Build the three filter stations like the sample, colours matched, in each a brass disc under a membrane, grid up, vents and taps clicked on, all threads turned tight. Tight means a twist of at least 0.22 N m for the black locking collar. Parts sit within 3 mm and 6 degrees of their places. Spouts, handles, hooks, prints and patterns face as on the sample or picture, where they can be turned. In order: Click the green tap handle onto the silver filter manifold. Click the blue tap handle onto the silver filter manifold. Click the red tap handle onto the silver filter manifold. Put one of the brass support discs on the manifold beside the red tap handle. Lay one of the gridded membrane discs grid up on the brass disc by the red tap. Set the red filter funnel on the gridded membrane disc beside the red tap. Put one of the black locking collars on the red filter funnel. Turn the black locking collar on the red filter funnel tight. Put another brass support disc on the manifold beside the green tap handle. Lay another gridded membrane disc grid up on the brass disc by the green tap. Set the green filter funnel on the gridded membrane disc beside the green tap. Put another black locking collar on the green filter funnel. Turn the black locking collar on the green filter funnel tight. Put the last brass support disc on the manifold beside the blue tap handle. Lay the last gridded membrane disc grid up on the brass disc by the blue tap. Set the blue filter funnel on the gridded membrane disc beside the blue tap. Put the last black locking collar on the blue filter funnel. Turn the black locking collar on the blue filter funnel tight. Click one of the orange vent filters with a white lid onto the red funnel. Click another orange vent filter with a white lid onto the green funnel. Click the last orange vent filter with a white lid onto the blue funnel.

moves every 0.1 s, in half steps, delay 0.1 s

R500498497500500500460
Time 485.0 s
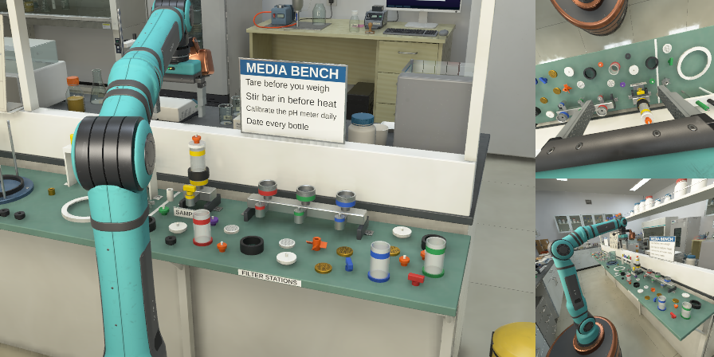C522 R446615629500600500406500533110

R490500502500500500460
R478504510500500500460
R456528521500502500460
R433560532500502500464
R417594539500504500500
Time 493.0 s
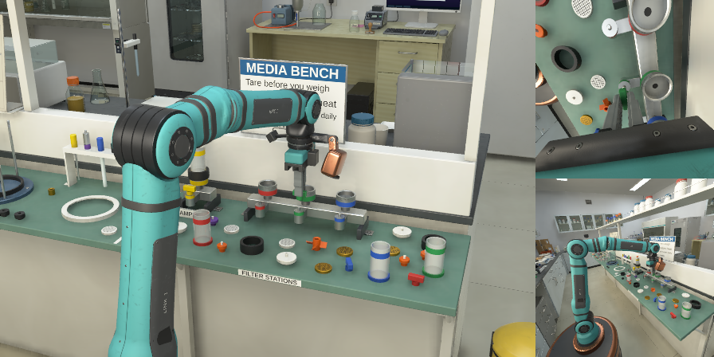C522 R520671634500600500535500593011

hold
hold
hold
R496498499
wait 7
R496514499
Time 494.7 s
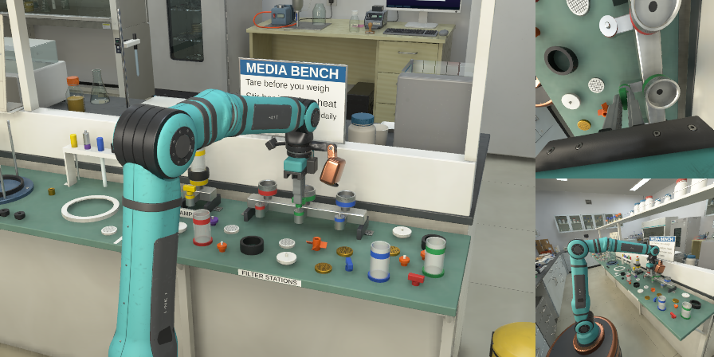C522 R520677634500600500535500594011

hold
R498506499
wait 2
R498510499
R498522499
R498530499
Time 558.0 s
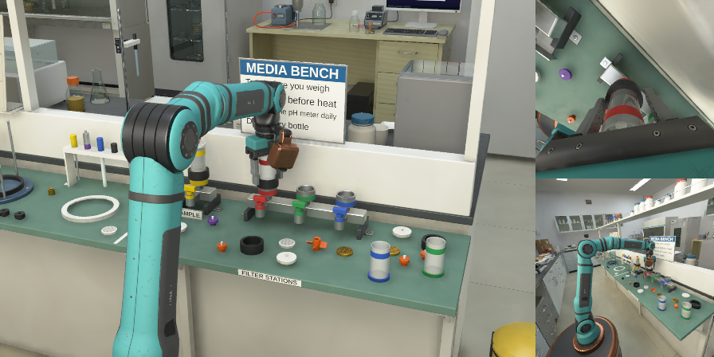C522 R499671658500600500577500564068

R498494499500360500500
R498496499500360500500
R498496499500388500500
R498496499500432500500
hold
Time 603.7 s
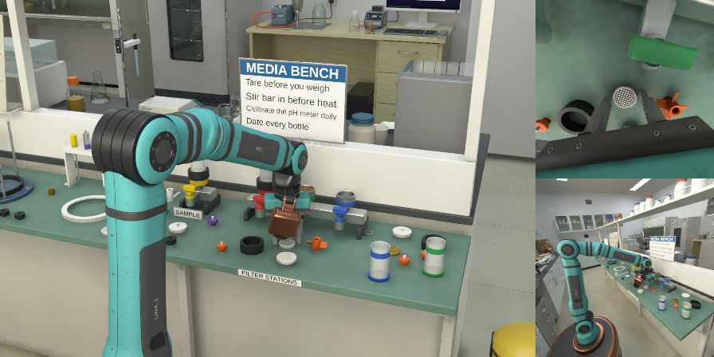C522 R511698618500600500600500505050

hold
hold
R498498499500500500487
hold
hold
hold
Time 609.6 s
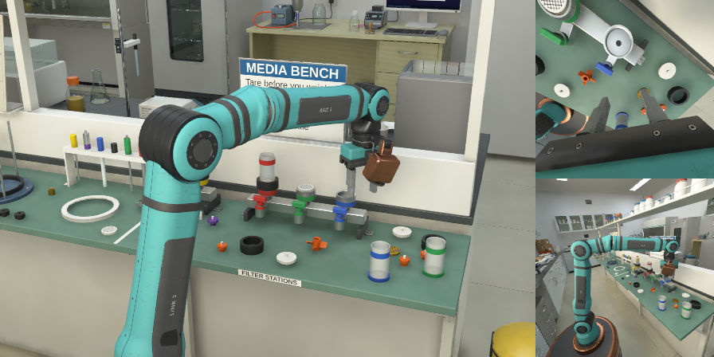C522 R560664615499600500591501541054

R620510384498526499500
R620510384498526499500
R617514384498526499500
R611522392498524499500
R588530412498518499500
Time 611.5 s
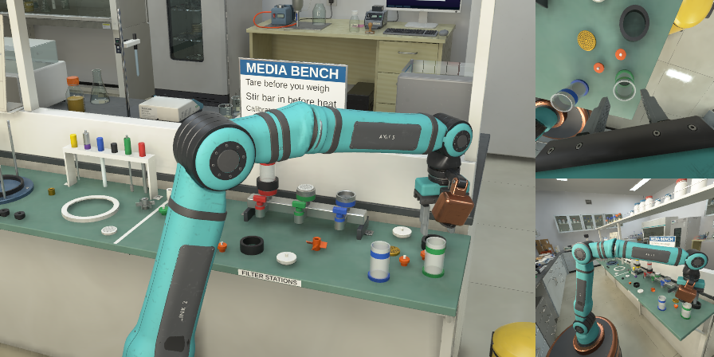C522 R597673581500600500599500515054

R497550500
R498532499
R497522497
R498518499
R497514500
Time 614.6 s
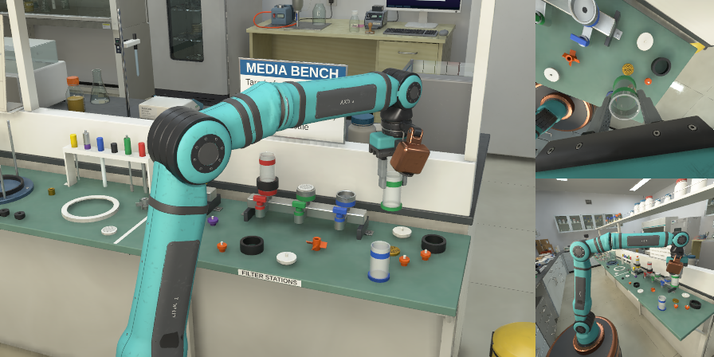C522 R571652606500600499594500533043

R373476615502472501500
R374478616502472501500
R374480616502472501500
R376482615502474501500
R378490612502474501500
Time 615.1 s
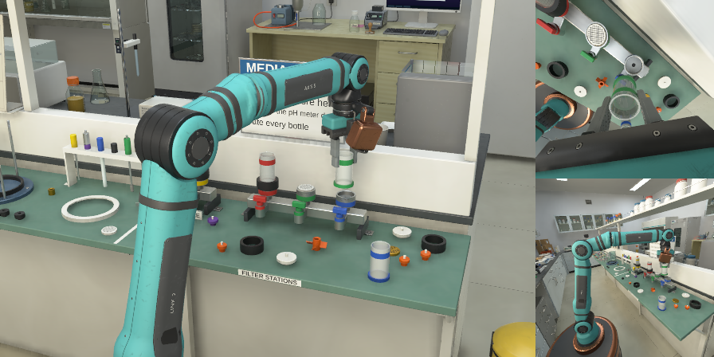C522 R545648630500600500586500551043

R385502604502476501500
R410520581502482501500
R440534552
R472532524500496500500
R488518508500498500500
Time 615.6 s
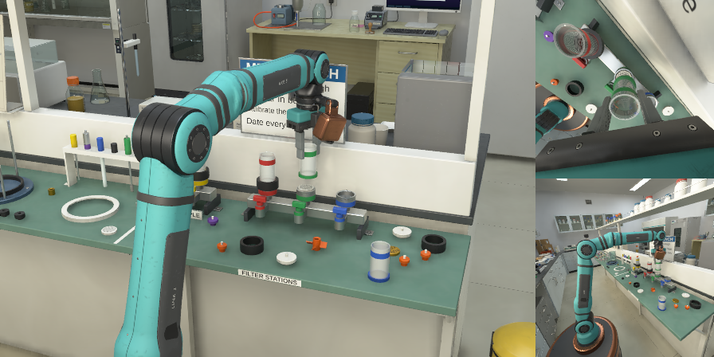C522 R526650647500600500578500562043

hold
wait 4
R501498498
hold
hold
hold
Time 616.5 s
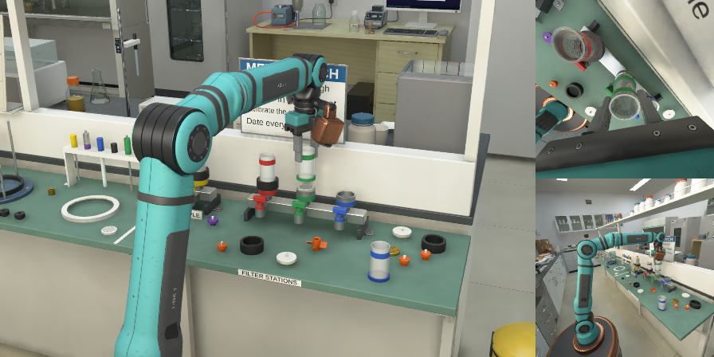C522 R525652648500600500578500563043

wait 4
R497512497
R497526497
R497532497
R498528499
R498522499
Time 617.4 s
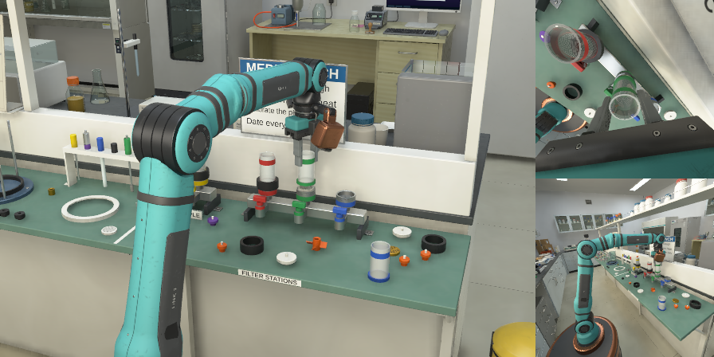C522 R525656648500600500578500563043

R498518499
hold
hold
hold
R498502499500500500511
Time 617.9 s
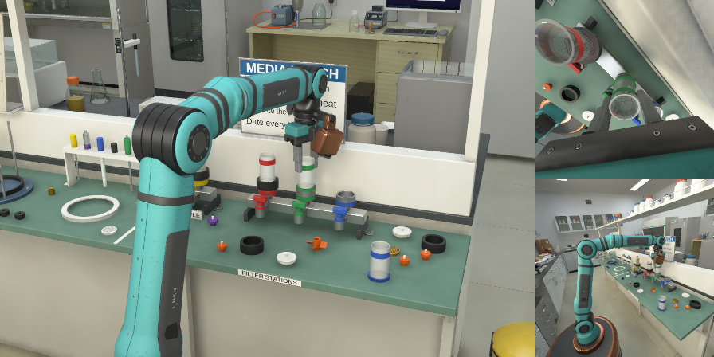C522 R525659648500600500578500563043

hold
hold
hold
hold
hold
R498460499500500500515
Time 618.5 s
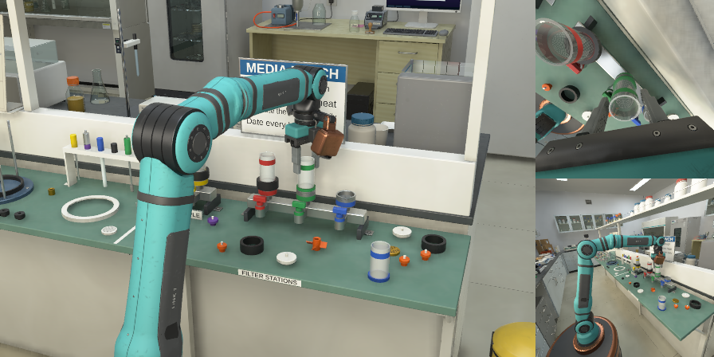C522 R525660648500600500578500563054

R497422497
R494382495
R489370488500502500500
R471398470500506500500
R449442449500510500500
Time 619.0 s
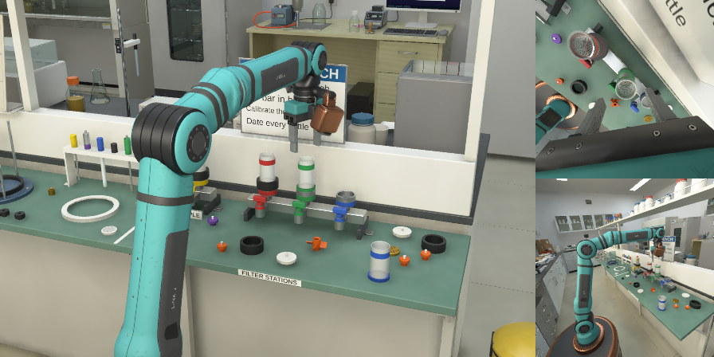C522 R524642647500600500578500562069

R423504424500512500500
R408550411500514500500
R403588407500516500500
R406606410500516500500
R414618413500514500500
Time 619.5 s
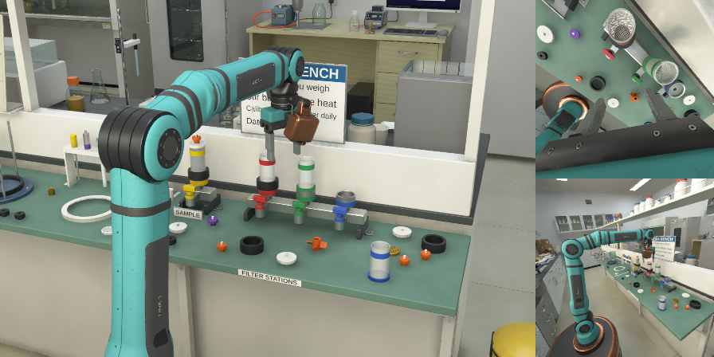C522 R508647631500600500584500554069

R418624417500512500500
R423628424500512500500
R431626430499510502500
R448610447499508502500
R466586466
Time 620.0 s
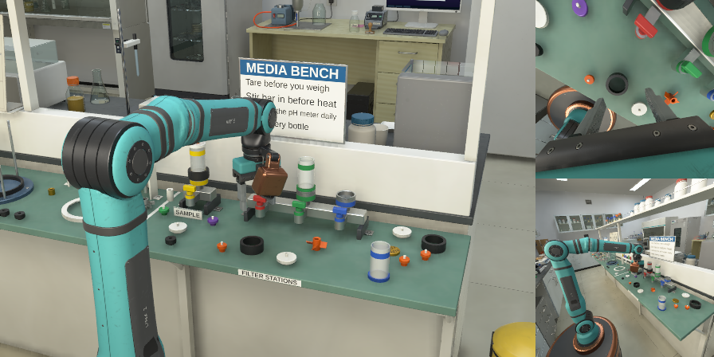C522 R492674615500600500588500547069

R485552484
hold
hold
hold
R500498497
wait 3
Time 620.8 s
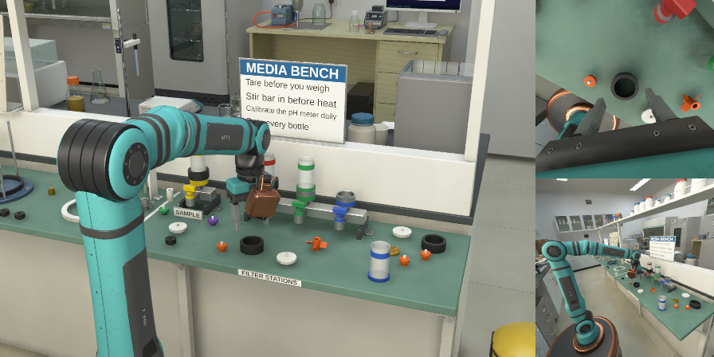C522 R489683612500600500589500546069

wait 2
R498522499
R498546499
R498558499
R500548500
R498534499
R498522499
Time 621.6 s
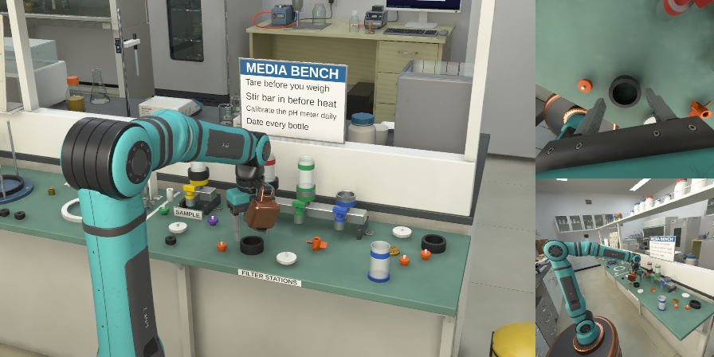C522 R489691612500600499589500546069

R498518499
R498514499
hold
hold
R501500498
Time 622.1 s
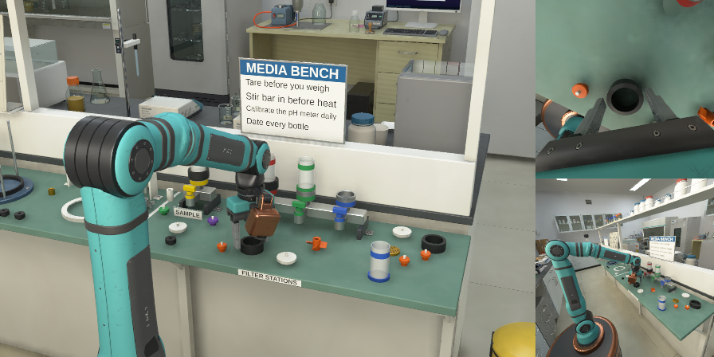C522 R489695612500600499589500546069

hold
hold
R498498499
R498496499501500498460
R498496499501500498460
R498496499500500500460
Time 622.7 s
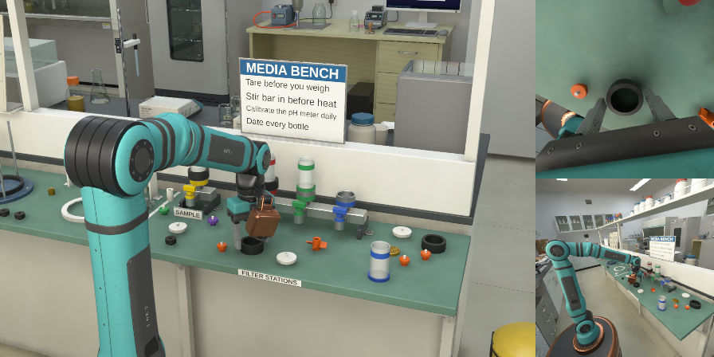C522 R489696612500600500589500546059

R498498499500500500490
R498498499500500500490
R500498497500500500490
hold
hold
hold
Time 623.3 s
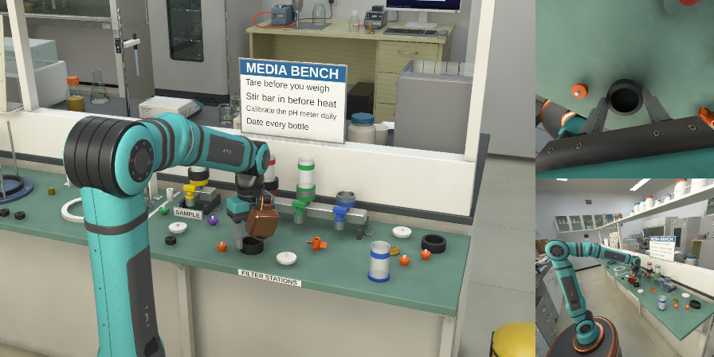C522 R489696612500600500589500546059

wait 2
R498466499
R500430500
R502386501
R505362504500494500500
R520352520500478500500
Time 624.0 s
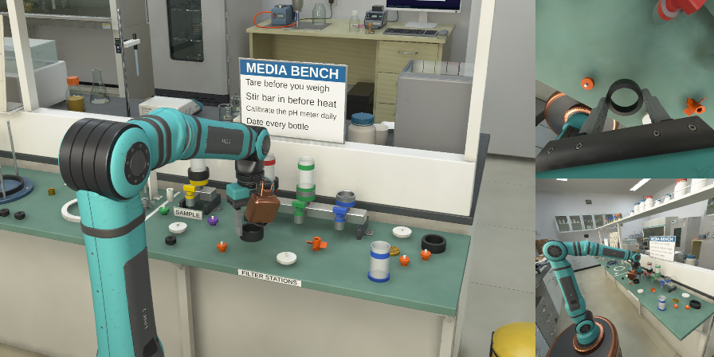C522 R489684612500600500589500546059

R535354535500460500500
R555366555500442500500
R569380567500428500500
R580390576500418500500
R584398580500412500500
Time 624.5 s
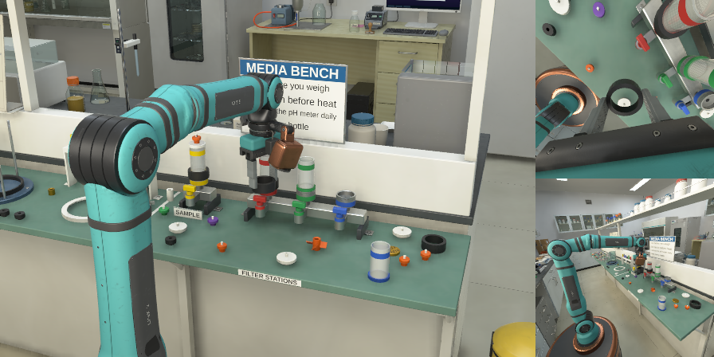C522 R499655622500600500568500574059

R588408585500406500500
R591418588502402501500
R592438589503402500500
R589460587503406500500
R569492567501424498500
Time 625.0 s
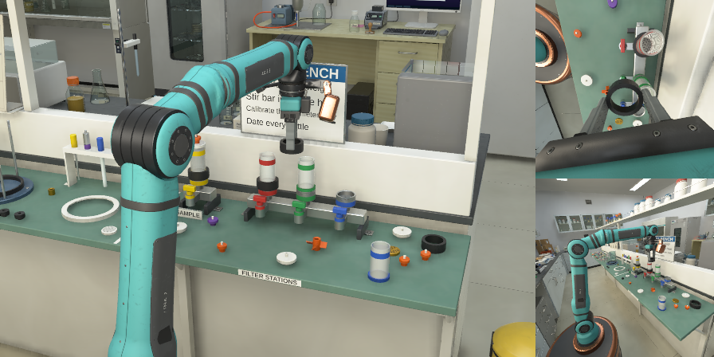C522 R517638640500600500506500600059

R546516545500448500500
R523522522500472500500
R509512508
hold
R498498499501500498500
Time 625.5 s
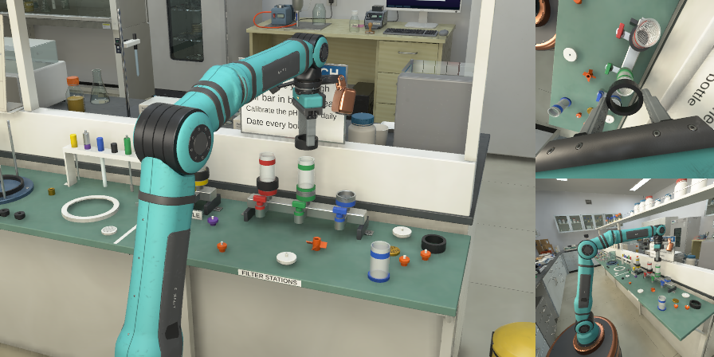C522 R525640648500600500476500597059

R498498499
hold
hold
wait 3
R498522499
R498546499
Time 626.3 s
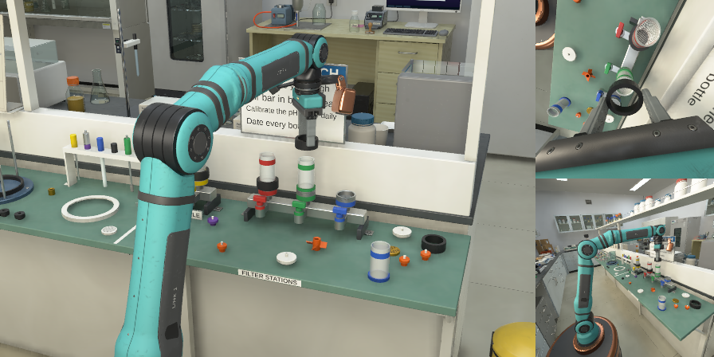C522 R525640648500600500476500597059

R498562499
R497558497
R497546497
R497540497
R498536499
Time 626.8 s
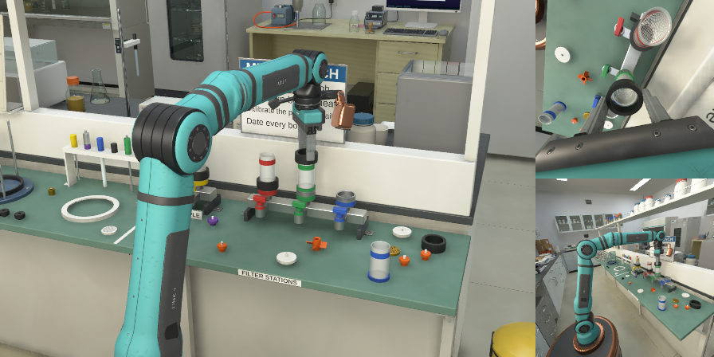C522 R525651648500600500476500597059

R498540499
R498548499
R498556499
R498556499
R498552499
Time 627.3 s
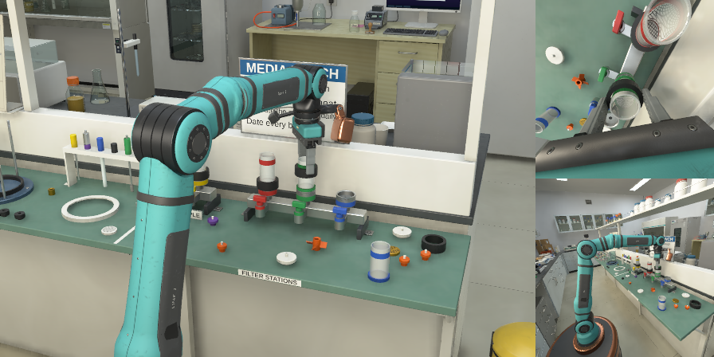C522 R525660648500600500476500597059

R498540499
R498532499
R498522499
R498518499
R498512499
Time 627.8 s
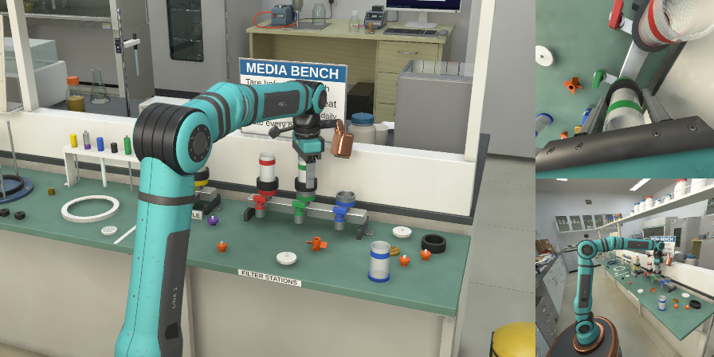C522 R525670648500600500476500597059

R498504499
hold
hold
R498502499500546500500
R498502499500592500500
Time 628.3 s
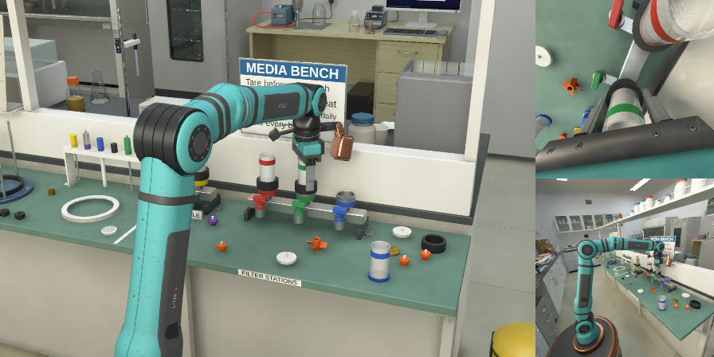C522 R525671648500600500476500597059

R498502499500628500500
R498502499500638500500
R498502499500640500500
R498502499500642500500
R498502499500642500500
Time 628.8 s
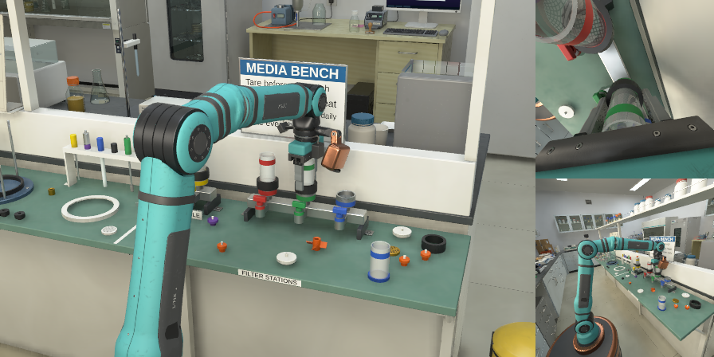C522 R525671648500600500561500579059

R500502500500642500500
R500502500500640500500
R500502500500634500500
R500502500500596500500
hold
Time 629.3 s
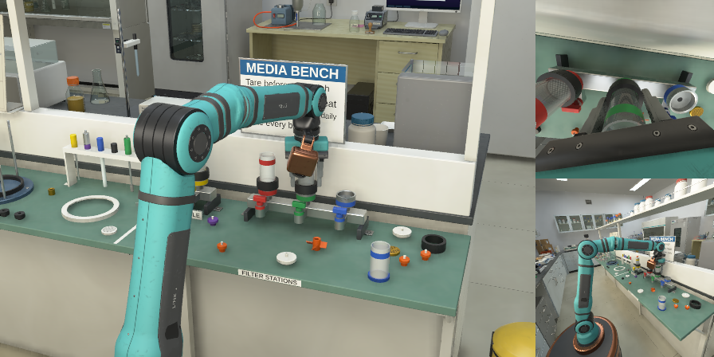C522 R525671648500600500600500491059

R500502500500518500500
hold
hold
hold
R500500500500454500510
